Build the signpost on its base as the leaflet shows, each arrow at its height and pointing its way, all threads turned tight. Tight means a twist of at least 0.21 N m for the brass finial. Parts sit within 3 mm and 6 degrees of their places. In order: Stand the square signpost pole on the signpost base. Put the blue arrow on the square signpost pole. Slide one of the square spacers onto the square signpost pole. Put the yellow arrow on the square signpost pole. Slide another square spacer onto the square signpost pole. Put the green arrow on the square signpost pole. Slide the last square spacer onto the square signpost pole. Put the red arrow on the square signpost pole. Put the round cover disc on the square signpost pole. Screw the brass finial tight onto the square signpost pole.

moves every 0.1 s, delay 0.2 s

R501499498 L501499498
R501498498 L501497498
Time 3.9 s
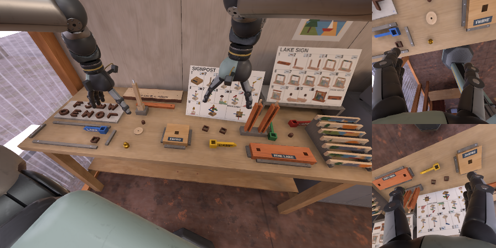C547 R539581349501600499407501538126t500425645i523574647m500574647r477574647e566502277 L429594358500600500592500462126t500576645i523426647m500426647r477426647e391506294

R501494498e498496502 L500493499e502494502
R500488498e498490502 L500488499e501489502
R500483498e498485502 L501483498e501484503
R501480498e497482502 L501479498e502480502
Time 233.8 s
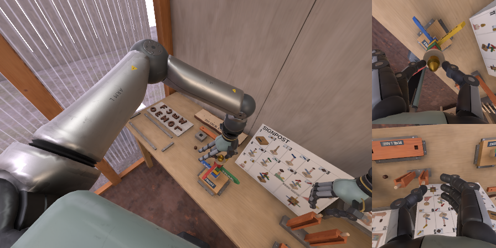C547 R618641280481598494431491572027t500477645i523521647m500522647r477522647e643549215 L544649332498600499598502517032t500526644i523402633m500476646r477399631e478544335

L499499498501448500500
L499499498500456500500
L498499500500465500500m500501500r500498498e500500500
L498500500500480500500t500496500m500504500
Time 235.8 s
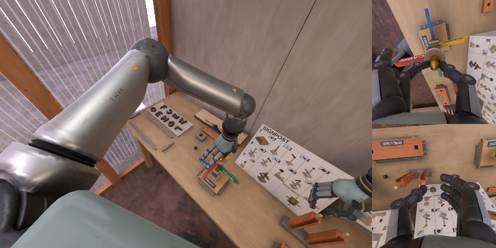C547 R618641280481598494431491572027t500477645i523521647m500522647r477522647e643549215 L544648332497600499598503519016t500519644i523414641m500485645r477415642e480538333

L499500500500536499500
L498500500500522499500
hold
hold
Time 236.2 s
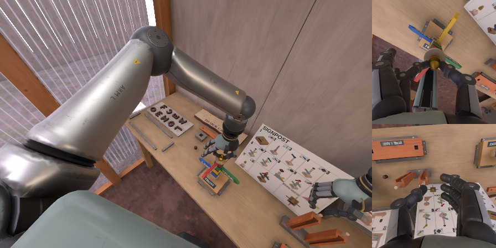C547 R618641280481598494431491572027t500477645i523521647m500522647r477522647e643549215 L544648332497600501592503462016t500518644i523420644m500485645r477418644e482534331

L499500500501501500500
hold
Lt500485494i500501500m500521491r500499499
Lt500480491m500528487
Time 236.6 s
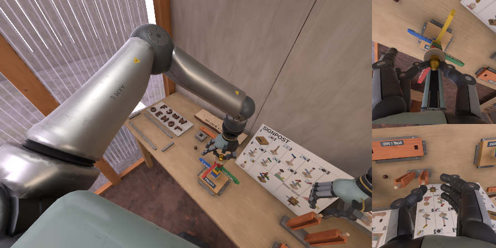C547 R618641280481598494431491572027t500477645i523521647m500522647r477522647e643549215 L544649332497600502589503455016t500518644i523421645m500485645r477419644e483533331

Lt500479491m500529486r500500499
L499500500500505499500r500502500
L499500500500511499500r500503501
L499500500500517500500
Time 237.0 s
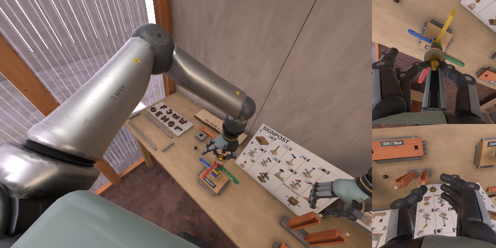C547 R618641280481598494431491572027t500477645i523521647m500522647r477522647e643549215 L544648332497600502589503454015t500518644i523422645m500485645r477419644e482533331

L499500499500522500500
L499500499500525499500e500503501
L499500500500526499500
L499500500500522499500
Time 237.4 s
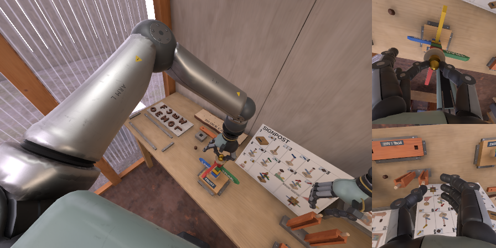C547 R618641280481598494431491572027t500477645i523521647m500522647r477522647e643549215 L544649332497600502573504432015t500518644i523422645m500485645r477421644e483531330

L499500500500517499500
L499500500500510500500
hold
hold
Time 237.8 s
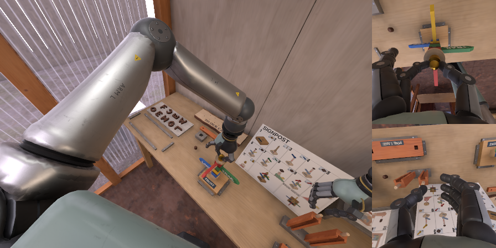C547 R618641280481598494431491572027t500477645i523521647m500522647r477522647e643549215 L544649332498600503550503413015t500518644i523422645m500485645r477421645e484530329

hold
L499500499499505499500e498505503
L499500499499510499500e496508505
L499500500500512499500
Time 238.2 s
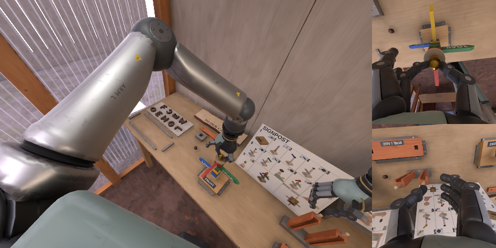C547 R618641280481598494431491572027t500477645i523521647m500522647r477522647e643549215 L544649332498600503547503412015t500518644i523422645m500485645r477421645e483531330

L499500500500512500500
L499500499500508500500
hold
hold
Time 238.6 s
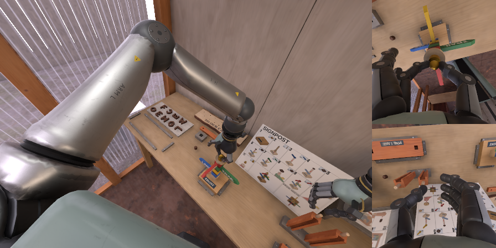C547 R618642280481598494431491572027t500477645i523521647m500522647r477522647e643549215 L544649332498600503534503406014t500518644i523422645m500486645r477421645e483531330

hold
L499500500500506499500
L499500500500511499500
L499500500500512500500
